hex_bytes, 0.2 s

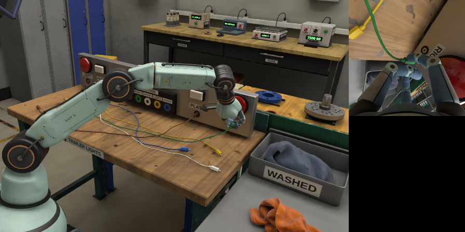R 248 538 1093, 29 88 38, 55 -47 69, 15, tips 0 24 114, 11 2 143, -12 3 143. Base. Camera 1485, 2 42 91, 100 -4 0

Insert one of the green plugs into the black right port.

7EF8DE8767FC84E778FF5800800800800800800800800800800800800
